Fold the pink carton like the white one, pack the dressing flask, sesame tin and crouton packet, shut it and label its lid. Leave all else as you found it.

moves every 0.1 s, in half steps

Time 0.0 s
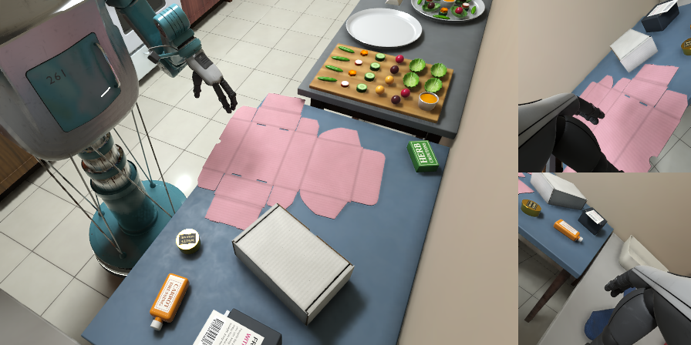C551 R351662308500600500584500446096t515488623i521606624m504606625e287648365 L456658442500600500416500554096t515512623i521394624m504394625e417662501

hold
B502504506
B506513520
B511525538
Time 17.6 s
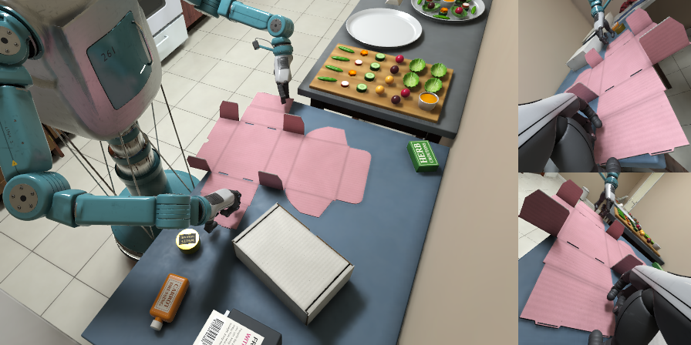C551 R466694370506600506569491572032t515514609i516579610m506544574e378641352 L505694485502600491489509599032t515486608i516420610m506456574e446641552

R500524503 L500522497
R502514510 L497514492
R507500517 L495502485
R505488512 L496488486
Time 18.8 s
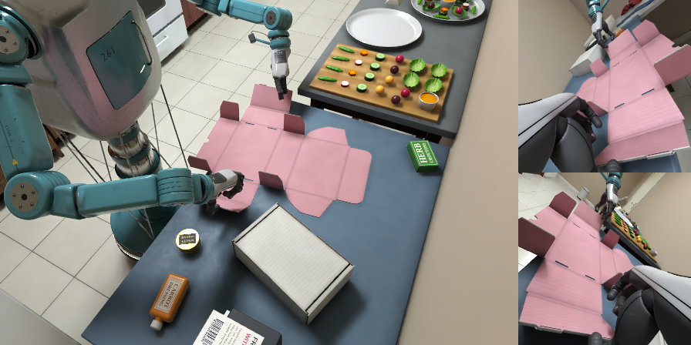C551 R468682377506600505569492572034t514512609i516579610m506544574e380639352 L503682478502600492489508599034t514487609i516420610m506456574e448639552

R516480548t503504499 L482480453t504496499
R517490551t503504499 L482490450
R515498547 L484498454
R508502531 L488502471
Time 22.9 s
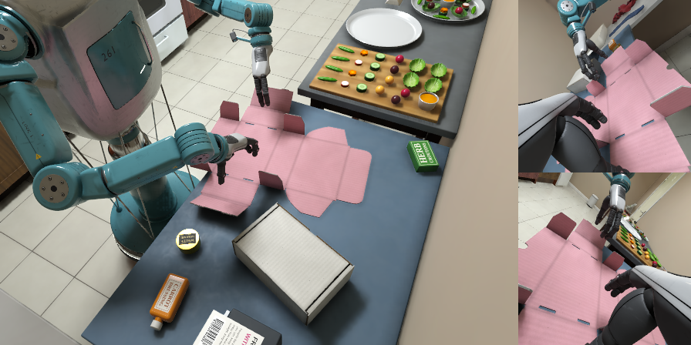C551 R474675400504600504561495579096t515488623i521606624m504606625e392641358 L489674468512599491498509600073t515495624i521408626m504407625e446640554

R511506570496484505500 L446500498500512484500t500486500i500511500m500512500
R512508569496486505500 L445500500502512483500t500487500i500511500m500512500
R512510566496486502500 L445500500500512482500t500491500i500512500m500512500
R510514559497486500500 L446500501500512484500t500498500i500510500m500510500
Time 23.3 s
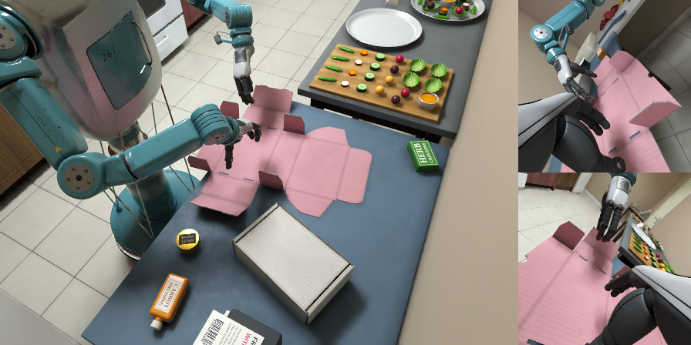C551 R476677414501600501553498585096t515488623i521606624m504606625e400641366 L478674468524597490508508599044t515481624i521422626m504422625e440641559

R509520550499488502500 L448502500500510484500t500498500i500506500m500505500
R510528540499488502500 L450502499500510484500m500501500
R509534532499490502500 L453504499500510484500t501489498i500507498m500503499
R508536525500490500500 L459506499500510484500t500501500i500501500m500501500
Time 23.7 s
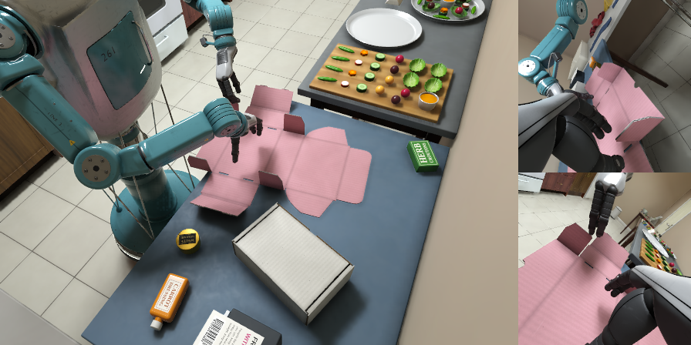C551 R478683423500600500545500589096t515488623i521606624m504606625e405642373 L468674468535593488516507598034t515478624i521429625m504427625e435642563

R506538521500492500500 L464508498499508486500t500493499i500505499m500504499
R504536514500494500500 L472512499498506487500t499504501i500497501m500500501
R503532508 L479516500499506489500
R500528503 L484518500499504489500
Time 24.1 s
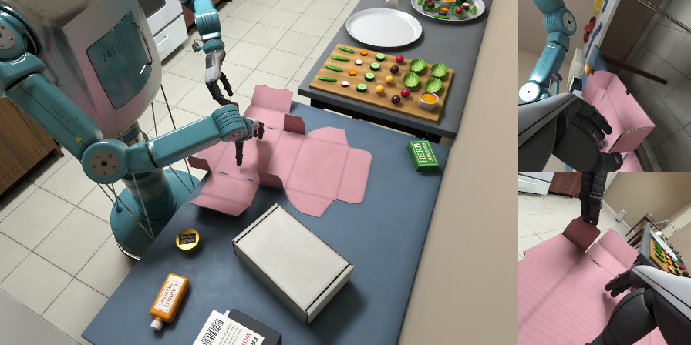C551 R479690426499600500541500591096t515488623i521606624m504606625e407643377 L462676468543589485522506597032t515476624i521430625m504429625e430643566

R499524502 L490518499499504489500t500502500
R500522500 L493520499498502490500
R498526499 L494522500498502490500
R498526499 L496524499498502490500
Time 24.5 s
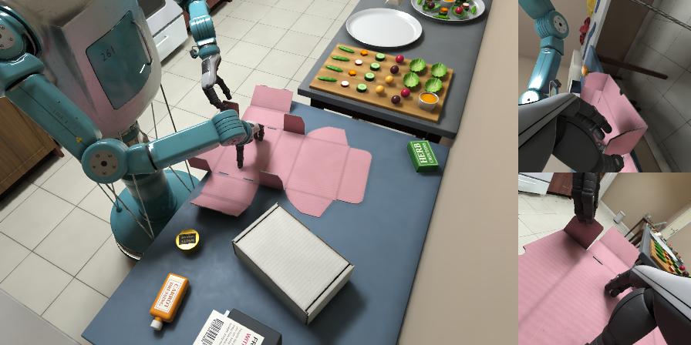C551 R479693427501600502541498591096t515487623i521606624m505605624e406644377 L460680467549585483524505597034t515478624i521429626m504428626e426644567

L497522497498502490500
Rm499503502 L498514499
L500506500
Rt500502501
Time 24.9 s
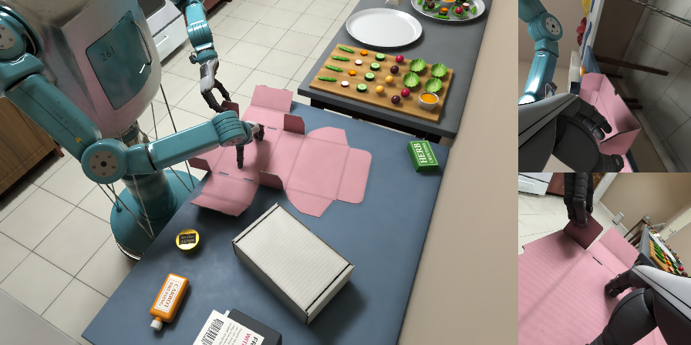C551 R480693427502600502541497591096t515486623i521606624m505604625e406645377 L460683467553583482525505597034t515478624i521429626m504428626e424645567

Rm498504502
Rm498505502
R497524497493500505500
Rt499503501m498506501
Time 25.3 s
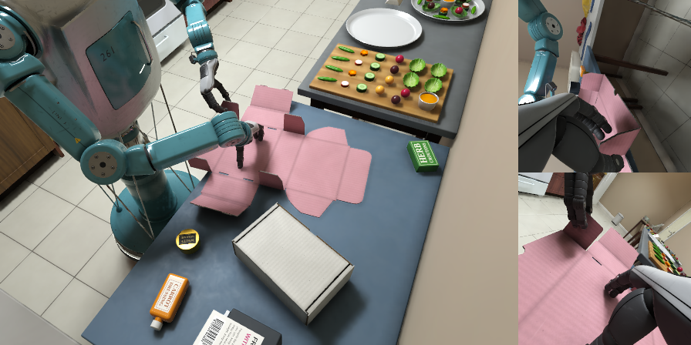C551 R480692427503600503541496591096t516487623i521606624m505604626e405645377 L459683467553583482525505597034t515478624i521429626m504428626e424645567

hold
Rm497506500
Rm497507500 L506502500
hold
Rm497507499
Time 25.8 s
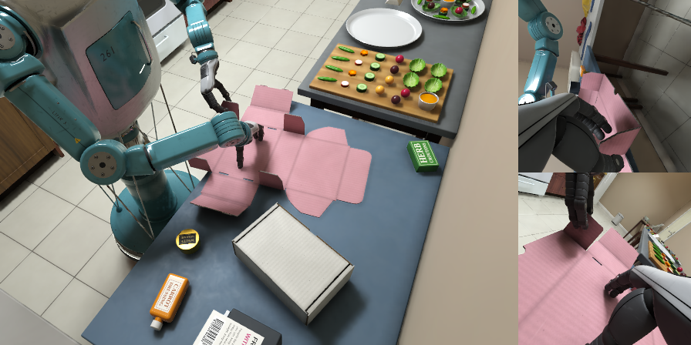C551 R479693427503600503541496591096t515488623i521606624m505605626e405645377 L460683467553583482525505597034t515478624i521429626m504428626e424645567

Rm497508499
hold
hold
Lt500495500i500505500m500506500
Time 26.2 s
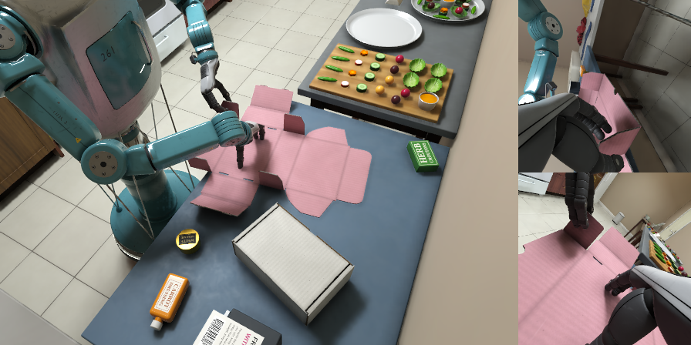C551 R480693427502600502541497591096t515487623i521606624m503610625e405645377 L460683467553583482525505597034t515478624i521429626m504429626e424645567

Rm498502500
Rt500503501m499501501 Lt500495500i500506500m500506500
Rm499500501 Lt500496500i500506500m500506499
Rt500504501m499499501 Lt500496500i500506500m500506500
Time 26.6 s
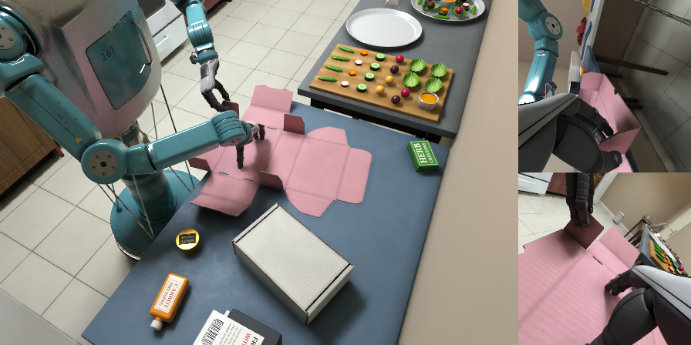C551 R480693427502600502541497591096t515487623i521606624m503610624e406645377 L460683467553583482525505597021t515472624i521436626m504436625e424645567

Rm499498501 Lt500496500i500506500m500506500
Lt500496500i500506500m500505500
Rm500497502 Lt500496500i500506500m500506500
Rm500496502 Lt500496500i500506500m500506500
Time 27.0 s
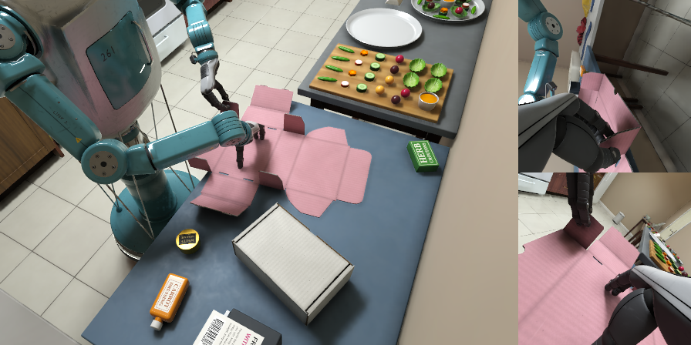C551 R480693427502600502541497591096t515487622i521606624m503610624e406645377 L460683467553583482525505597009t515468624i521443626m504443626e424645567

Rm500495502 Lt500496500i500506500m500506500
Rt499505501m500495502 Lt500495500i500506499m500505499
Rt499506502m500494503 Lt500495500
Rm500493503 L507496495t500497500i500502500
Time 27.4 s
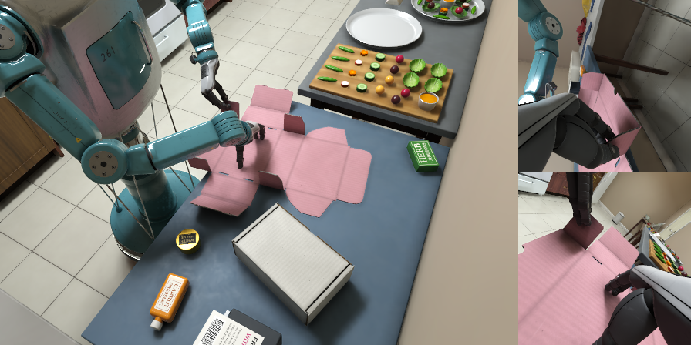C551 R480693427502600502541497591096t516486622i521606624m504610625e406645377 L460683467553583482525505597001t515464625i521448626m504448625e424645567

L515488489t500495498i500504498m500502499
Rm500493502 L523484486t501490496i499508497m500503498
Rt499507502m500492502 L530484486t501486494i499510495m500505497
L533486489i499509496
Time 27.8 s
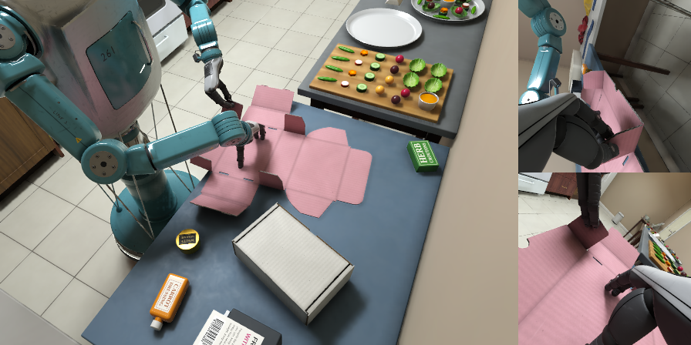C551 R480693427503600502541497591096t515487623i521606624m502610625e406645377 L464680465552583482525505597000t516463624i521450625m504449625e427645564

R495524496495498506500m501491502 L533488489
R493524496m503490502 L535490487502500507500t500487496
Rm503489502 L535492487507500519500m501505498
Rm504488502 L535496490511500530500
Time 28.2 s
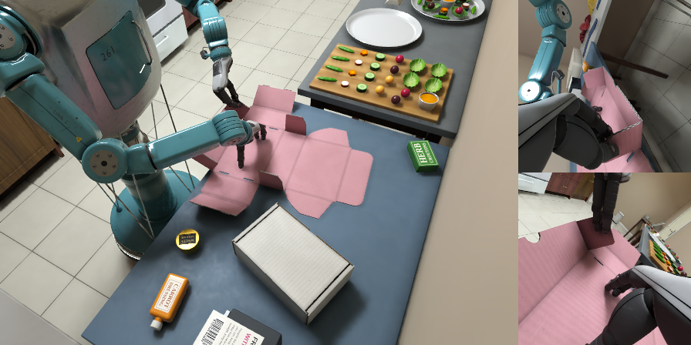C551 R480693427503600502541497591096t516487623i521606624m501610625e406644378 L470679463544588485525504597000t516463624i522450625m504448625e434645561

L533498489513500535500
Rm505487502 L533502489511500536500
Rm505487502 L533504489511500536500
Rt498507501 L533508492514500536500
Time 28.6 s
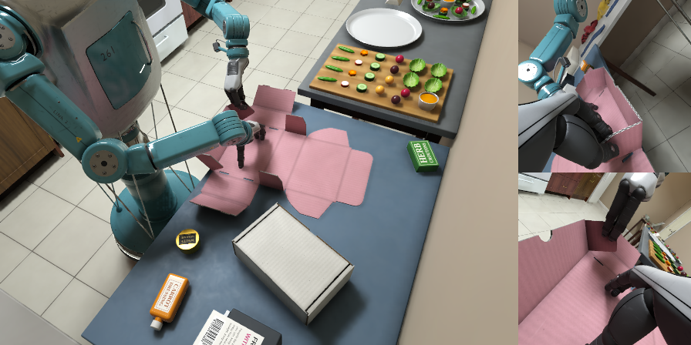C551 R480693427503600502541497591096t516488623i521606624m504607625e406644378 L474678461520598493524502597000t516463624i522450625m505449625e445642552

Rt498507502 L533510492514500536500
Rm503489503 L532512491513500537500
L529516491513500537500
Rt499507502 L528518492514500536500
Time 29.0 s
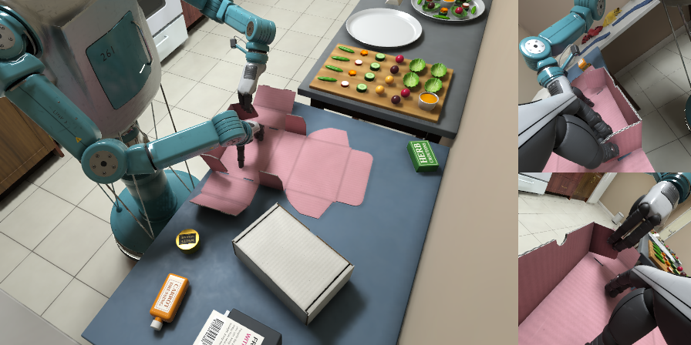C551 R480693427503600502541497591096t515488623i521606624m506603625e406645378 L479680459493600502524500597000t516463624i522450625m505449625e453640541

Rm501493502 L528520492514500536500
Rm500494502 L526522494514500536500
L524526494514500536500
Rm499495502 L517522496511500528500i498507498m500506497
